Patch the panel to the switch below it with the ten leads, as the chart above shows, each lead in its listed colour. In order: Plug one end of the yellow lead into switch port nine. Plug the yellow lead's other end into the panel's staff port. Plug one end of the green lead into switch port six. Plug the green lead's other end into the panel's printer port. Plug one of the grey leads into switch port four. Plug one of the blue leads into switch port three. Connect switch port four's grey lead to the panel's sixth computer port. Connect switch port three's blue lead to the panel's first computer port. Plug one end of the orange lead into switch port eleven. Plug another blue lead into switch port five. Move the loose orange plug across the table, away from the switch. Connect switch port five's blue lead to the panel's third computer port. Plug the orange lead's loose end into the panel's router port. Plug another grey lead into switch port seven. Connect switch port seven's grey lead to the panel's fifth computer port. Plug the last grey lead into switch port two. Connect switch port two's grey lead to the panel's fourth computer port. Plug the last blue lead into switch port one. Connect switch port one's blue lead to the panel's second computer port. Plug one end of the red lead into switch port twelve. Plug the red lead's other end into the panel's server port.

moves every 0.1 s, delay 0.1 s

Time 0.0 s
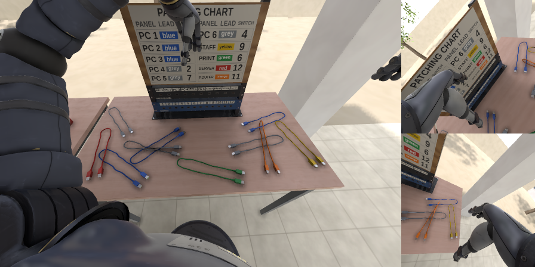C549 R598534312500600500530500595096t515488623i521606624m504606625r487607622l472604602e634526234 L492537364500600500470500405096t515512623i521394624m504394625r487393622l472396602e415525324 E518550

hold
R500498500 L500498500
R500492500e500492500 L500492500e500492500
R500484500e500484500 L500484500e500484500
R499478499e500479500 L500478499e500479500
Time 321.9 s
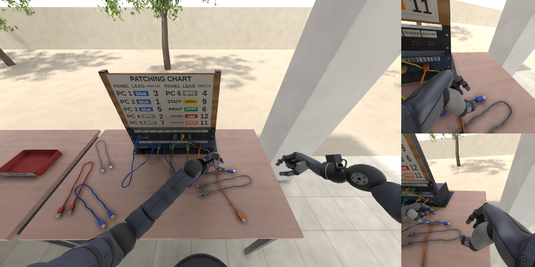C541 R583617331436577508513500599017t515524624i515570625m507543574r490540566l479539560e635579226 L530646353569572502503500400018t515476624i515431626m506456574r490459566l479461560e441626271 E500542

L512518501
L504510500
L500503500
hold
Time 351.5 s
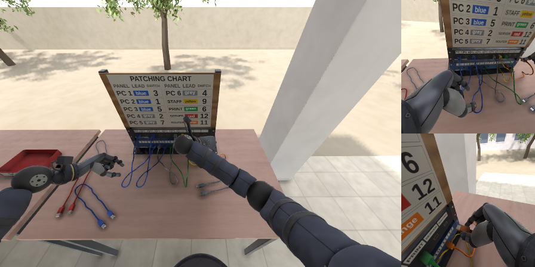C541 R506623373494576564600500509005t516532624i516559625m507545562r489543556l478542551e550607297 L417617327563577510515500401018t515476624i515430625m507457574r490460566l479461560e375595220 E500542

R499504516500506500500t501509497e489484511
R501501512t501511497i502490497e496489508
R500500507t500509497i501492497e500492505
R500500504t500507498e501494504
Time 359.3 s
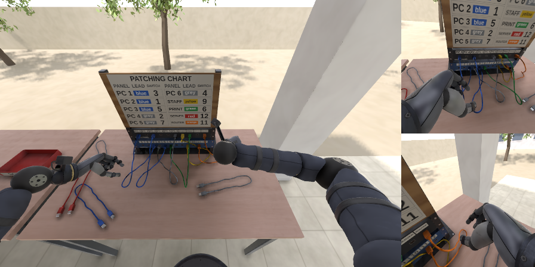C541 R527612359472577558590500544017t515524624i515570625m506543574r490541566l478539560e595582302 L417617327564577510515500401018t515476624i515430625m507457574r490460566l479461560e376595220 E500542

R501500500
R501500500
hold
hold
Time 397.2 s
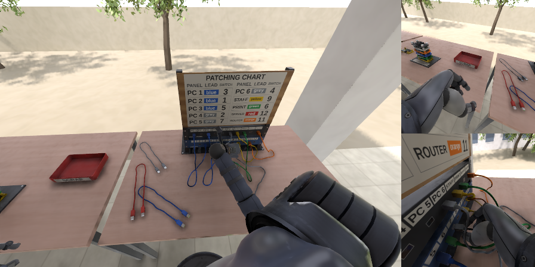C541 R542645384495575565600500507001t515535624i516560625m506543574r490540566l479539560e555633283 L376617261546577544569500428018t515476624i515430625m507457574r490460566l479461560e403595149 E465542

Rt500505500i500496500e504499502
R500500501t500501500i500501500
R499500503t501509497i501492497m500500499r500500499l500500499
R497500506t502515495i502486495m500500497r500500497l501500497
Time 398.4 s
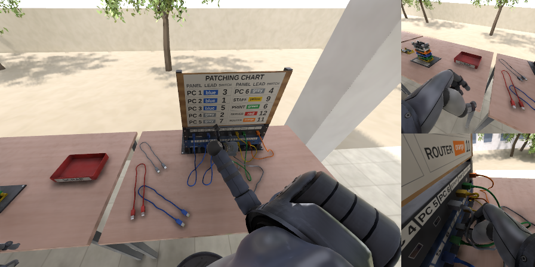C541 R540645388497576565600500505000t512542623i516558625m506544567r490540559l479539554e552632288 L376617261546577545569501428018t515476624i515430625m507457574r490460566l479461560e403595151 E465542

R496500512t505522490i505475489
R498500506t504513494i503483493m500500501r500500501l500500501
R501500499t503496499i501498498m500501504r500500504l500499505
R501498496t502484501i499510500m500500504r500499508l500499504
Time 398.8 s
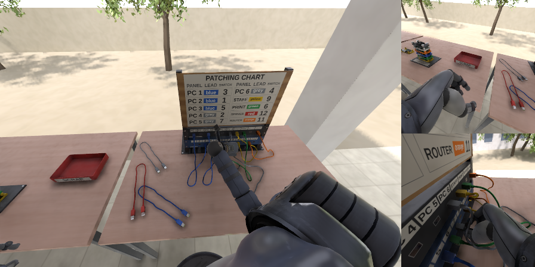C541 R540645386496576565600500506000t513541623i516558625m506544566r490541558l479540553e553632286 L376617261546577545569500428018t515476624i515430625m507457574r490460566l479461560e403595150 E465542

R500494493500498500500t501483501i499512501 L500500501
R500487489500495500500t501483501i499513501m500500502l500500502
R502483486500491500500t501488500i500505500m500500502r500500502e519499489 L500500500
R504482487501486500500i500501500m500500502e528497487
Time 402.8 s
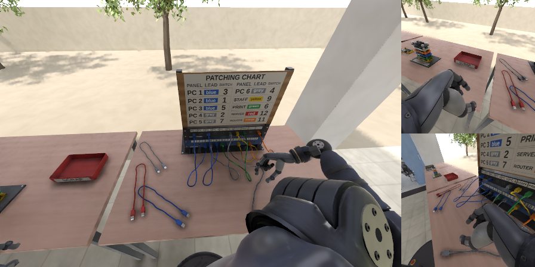C541 R565626324453572449426500568018t515524625i515569625m506544574r490540566l478539559e614596257 L376617261546577544569500428018t515476624i515430625m507457574r490460566l479461560e403595150 E465542

R505530491
R502517496
hold
hold
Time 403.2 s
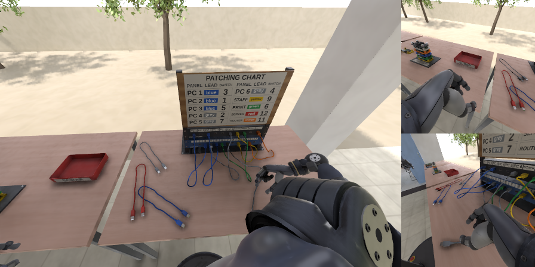C541 R567637320453572449426500568018t515524625i515569625m506544574r490540566l478539559e610599251 L376617261546577544569500428018t515476624i515430625m507457574r490460566l479461560e403595149 E465542

hold
hold
R501500501
hold
R500499501
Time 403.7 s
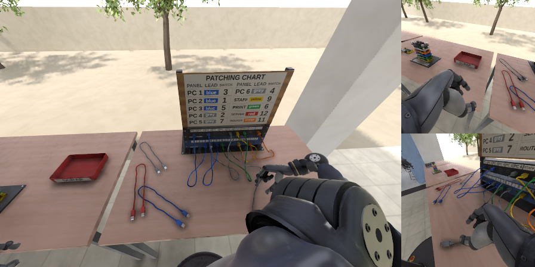C541 R567637320453572449426500568018t515524625i515569625m506544574r490540566l478539559e610599251 L376617261546577544569500428018t515476624i515430625m507457574r490460566l479461560e403595149 E465542

hold
hold
hold
R495507489500498500500
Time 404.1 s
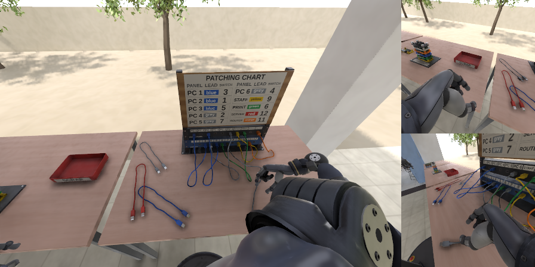C541 R567637320453572449426500568018t515524625i515569625m506544574r490540566l478539559e611599252 L376617261546577544569500428018t515476624i515430625m507457574r490460566l479461560e403595149 E465542

R490515478500495500500
R488519473500490500500
R488520474500485500500
R489523478500482500500
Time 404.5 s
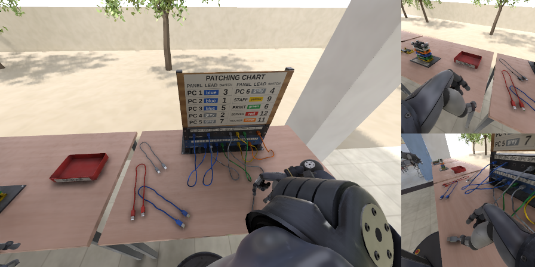C541 R563643311459572444419500559018t515524625i515569625m506544574r490540566l478539559e609600248 L376617261546577544569500428018t515476624i515430625m507457574r490460566l479461560e403595150 E465542

R490525483500483500500
R493522488499487500500
R496516493500492500500
R498508496
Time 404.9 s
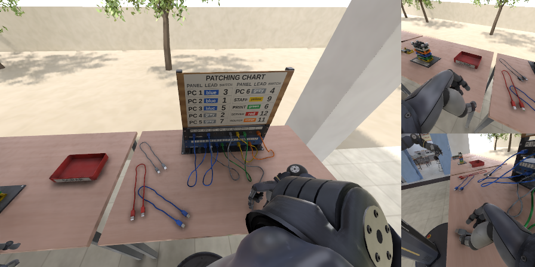C541 R560653303472572436408500540018t515524625i515569625m506544574r490540566l478539559e608602251 L376617261546577544569500428018t515476624i515430625m507457574r490460566l479461560e403595149 E465542

R499502499500499500500
R500500500
hold
R500501499
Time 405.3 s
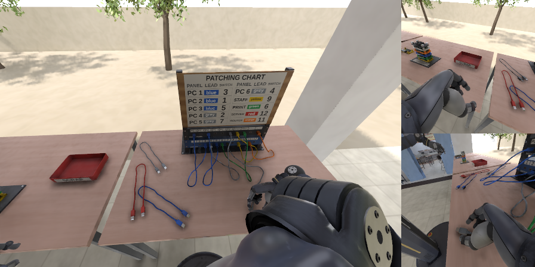C541 R560654303474572436407500538018t515524625i515569625m506544574r490540566l478539559e608603252 L376617261546577544569500428018t515476624i515430625m507457574r490460566l479461560e403595149 E465542

R495509495
R490516492
R492518494
R497516496500499500500
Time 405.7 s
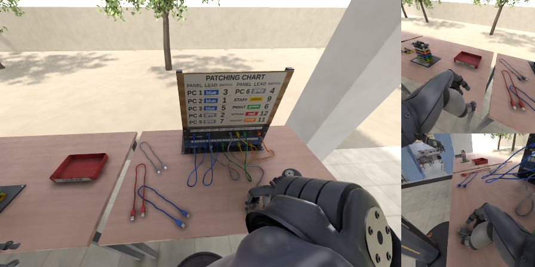C541 R557659301474572435407500538018t515524625i515569625m506544574r490540566l478539559e607604251 L376617261546577544569500428018t515476624i515430625m507457574r490460566l479461560e403595150 E465542

R499509498
hold
Rt500501499
R500500500t499501499
Rt500506499i500496500
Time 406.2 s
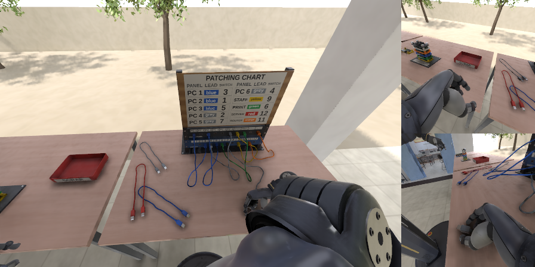C541 R557662300474572435407500537017t516524624i515569625m506544574r490540566l478539559e606605251 L376617261546577544569500428018t515476624i515430625m507457574r490460566l479461560e403595150 E465542

Rt500504500
Ri500495500
Rt500503500i500495500
Rt499503500i500495500
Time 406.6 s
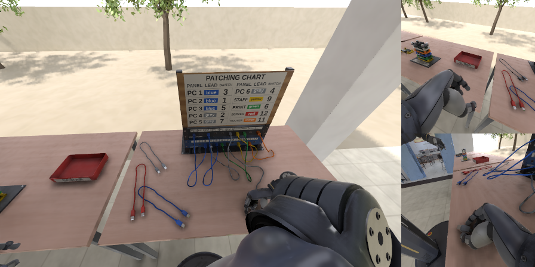C541 R557662300474572435407500537011t516528624i515565625m506544574r490540566l478539559e606605251 L376617261546577544569500428018t515476624i515430625m507457574r490460566l479461560e403595149 E465542

Rt499503500i500495500
Rt500503500i501495500
Rt500504500i501495500
Rt500501500i500498500
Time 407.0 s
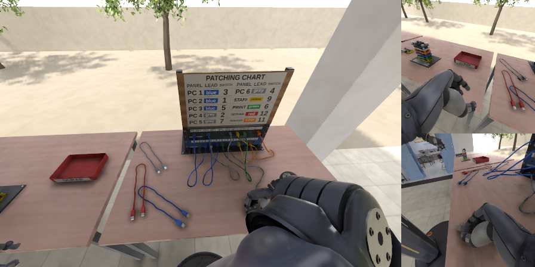C541 R557662300474572435407500537006t515531624i516560626m506544574r490540566l478539559e606605251 L376617261546577544569500428018t515476624i515430625m507457574r490460566l479461560e403595149 E465542

Rt501507498i501492497m500500499r500500499l501500499
Rt501514495i502485494m500500497r500500497l501500497
Rt501519493i503482492
Rt501513496i502488496m500500497r500500497l501500497
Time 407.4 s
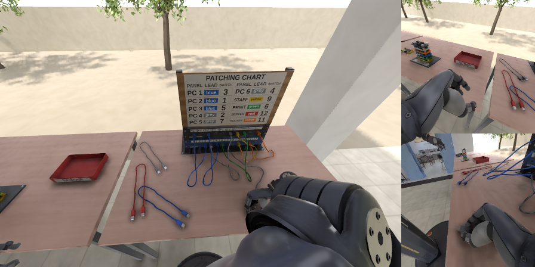C541 R557662300474572435407500537004t515532624i516558625m506544572r491540564l479539557e606605251 L376617261546577544569500428018t515476624i515430625m507457574r490460566l479461560e403595149 E465542

Rt501507498i501493498m500500497r500500497l501501497
Rm500500497
Rm500500497r500500497l500500498
Rm500500497r499500497l500500498
hold
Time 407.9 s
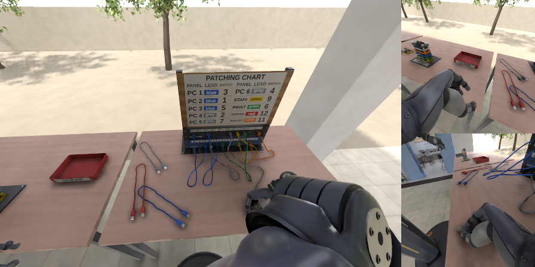C541 R557662300474572435407500537004t515532624i516559625m507544568r491540561l480540554e606605251 L376617261546577544569500428018t515476624i515430625m507457574r490460566l479461560e403595149 E465542

Rm500500497r500501498l500501498
R500498501
R500487502m500500497r500501498l500501499
R499475505
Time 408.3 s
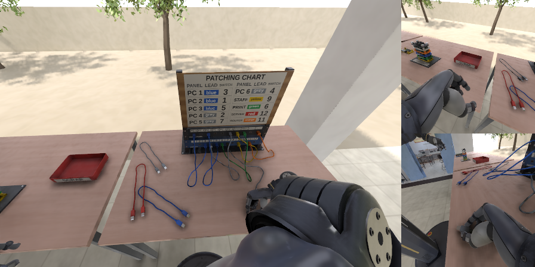C541 R557662300474572435407500537004t515532624i516559625m507544565r490540558l479540552e606605251 L376617261546577544569500428018t515476624i515430625m507457574r490460566l479461560e403595149 E465542

R495464514
R492458525m500501499r499502499l500501499
R489460535
R488467541
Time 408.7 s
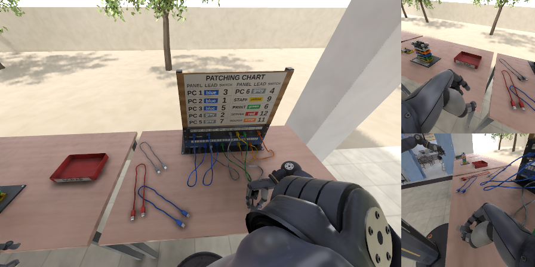C541 R555647307474572436407500537004t515532624i516559625m507544563r490541556l479541551e609603256 L376617261546577544569500428018t515476624i515430625m507457574r490460566l479461560e403595150 E465542

R487473546
R486477548
R485480550
R485483549e495492551
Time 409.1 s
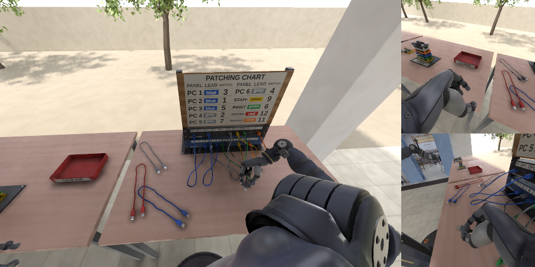C541 R549635326474572435407500537005t515532624i516559625m507545563r490542556l478542550e609602276 L376617261546577544569500428018t515476624i515430625m507457574r490460566l479461560e403595149 E465542

R486486545501503500500t500508498i501491497r500501500e494491542
R489489539501507500500t501510497i502490496
R494493525501512500500t501512496i502488495
R498496512501517500500t501514496i502486495
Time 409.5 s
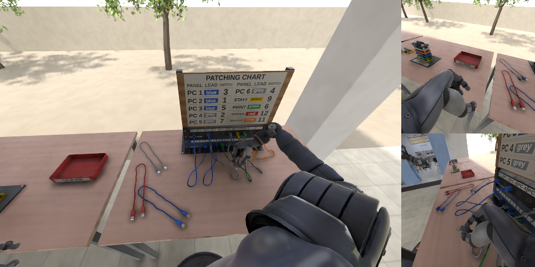C541 R543628345472572436409500541005t515532624i516558625m507545563r490543556l478542550e606599294 L376617261546577544569500428018t515476624i515430625m507457574r490460566l479461560e404595149 E465542

R499498506501519500500t501512496i502488496
R500498506501520500500t500507498i501493498
R500498507500520500500
R499498507500519499500
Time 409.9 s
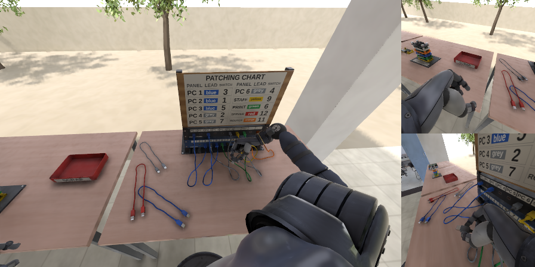C541 R541627351456573447423500564004t515532624i516558625m507545563r490543556l478542550e607602288 L376617261546577544569500428018t515476624i515430625m507457574r490460566l479461560e403595150 E465542

R498497507500519499500
R499497507501519500500
R499497506501519500500
R498497506500519500500
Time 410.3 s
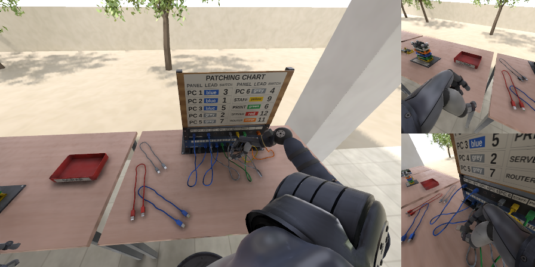C541 R540626354443573462445500584005t515532624i516559625m507545563r490543556l478542550e607605279 L376617261546577544569500428018t515476624i515430625m507457574r490460566l479461560e403595149 E465542

R498497507500519500500
R498498506500519499500
R498497506500519499500
R498497506500519499500
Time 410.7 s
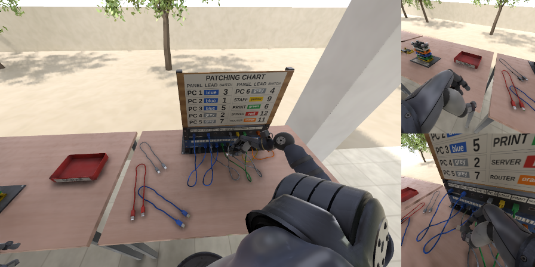C541 R539625358435573480471500596005t515532624i516559625m507545563r490543556l478542550e606607271 L376617261546577544569500428018t515476624i515430625m507457574r490460566l479461560e403595149 E465542

R497497506501519500500
R497498507500520500500
R497498507500520499500
R497498507500519499500
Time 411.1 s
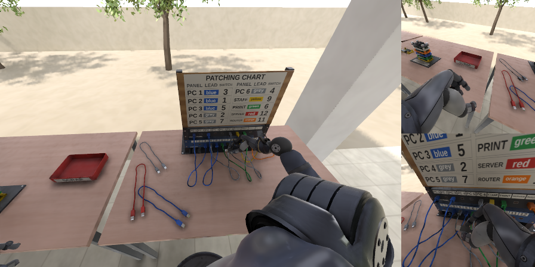C541 R538623362433574500500500600005t515532624i516559625m507545563r490543556l478542550e603610266 L376617261546577544569500428018t515476624i515430625m507457574r490460566l479461560e403595150 E465542

R497497507500519500500
R497498507500519499500
R497498507500519499500
R496498507500519500500
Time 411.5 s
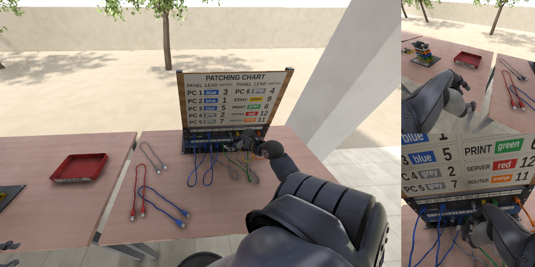C541 R536622365436574520529500596005t515532624i516559625m507545563r490543556l478542550e594619265 L376617261546577544569500428018t515476624i515430625m507457574r490460566l479461560e403595149 E465542

R496498507499519499500
R497498507499520499500
R497499508500520499500t501509498i501492497
R496500508500519499500t501508498i501493498e468513512
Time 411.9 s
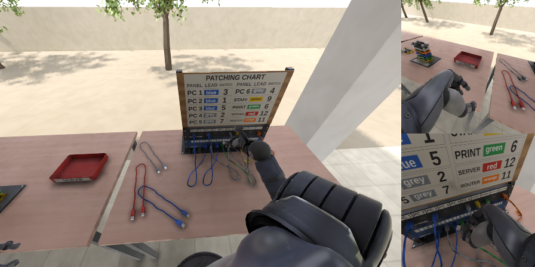C541 R535621369445575537556500583005t515532624i516559625m507545563r490543556l478542550e580627268 L376617261546577544569500428018t515476624i515430625m507457574r490460566l479461560e403595149 E465542

R496500508500519499500e469510514
R497500508499519499500
R497500508499519500500e472506517
R496501508500519500500e483502521
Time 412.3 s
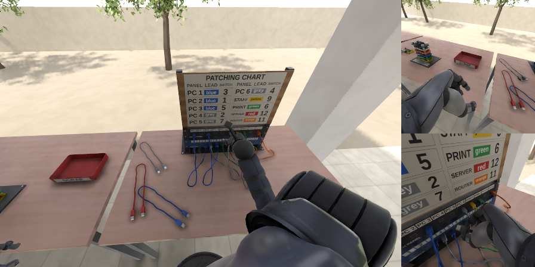C541 R534621373458576551577500563005t515532624i516559625m507545563r490543556l478542550e565632273 L376617261546577544569500428018t515476624i515430625m507457574r490460566l479461560e403595149 E465542

R496502509500519499500e482501521
R497502509499519499500e476500520
R497502508499519500500e478498521
R496503508499519500500e484497523
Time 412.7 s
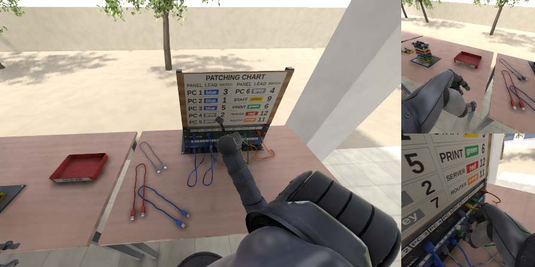C541 R533622377475576560592500539005t515532624i516559625m507545563r490543556l478542550e556633282 L376617261546577544569500428018t515476624i515430625m507457574r490460566l479461560e403594149 E465542

R497504509499519499500e481496522
R498504509500518500500e477496519
R498502509500511500500
R499500510
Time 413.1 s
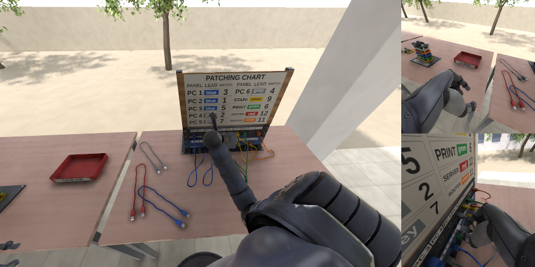C541 R532624381493576564599500511005t515532624i516559625m507545563r490543556l478542550e547631290 L376617261546577544569500428018t515476624i515430625m507457574r490460566l479461560e403595149 E465542

R500500508
hold
R500500501
hold
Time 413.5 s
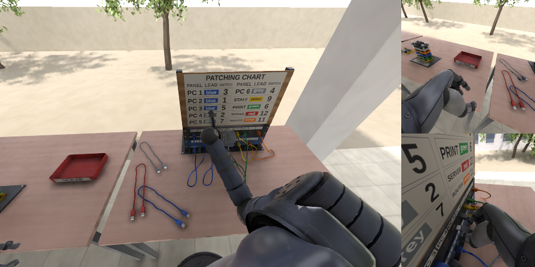C541 R532624384495576564600500508005t515532624i516559625m507545563r490543556l478542550e545631293 L376617261546577544569500428018t515476624i515430625m507457574r490460566l479461560e403595149 E465542

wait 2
R500500501
R499500502
R499500504
R499500506
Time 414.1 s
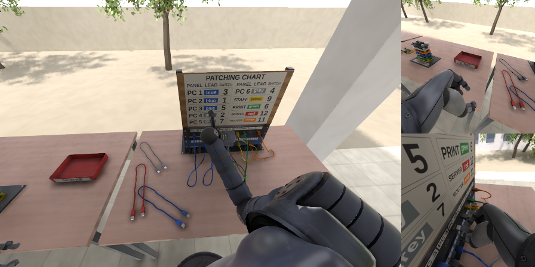C541 R532624384495576564600500508005t515532624i516559625m507545563r490543556l478542550e545630294 L376617261546577544569500428018t515476624i515430625m507457574r490460566l479461560e403595149 E465542

R500500507
R500499507
R499499507
R498499507t503509498i502490497
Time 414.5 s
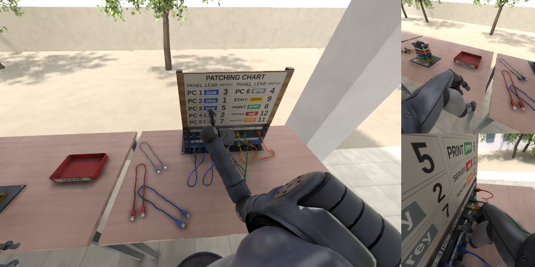C541 R532624387495577564600500508004t515533624i516559625m507545563r490543556l478542550e544630296 L376617261546577544569500428018t515476624i515430625m507457574r490460566l479461560e403595150 E465542

Rt503510497i502488496
R499500504500500500500t503512496i502486495
Rt504514496i503484494
Rt504515495i503482493
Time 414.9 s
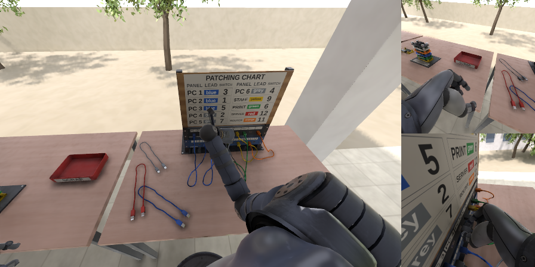C541 R531623389495577564600500508004t514533623i516559625m507545563r490543556l478542550e543629297 L376617261546577544569500428018t515476624i515430625m507457574r490460566l479461560e403595150 E465542

Rt503512496i502486495
R499501502t501504499i501495499
R499501501t500499500i500501500
Rt500498500i500502500
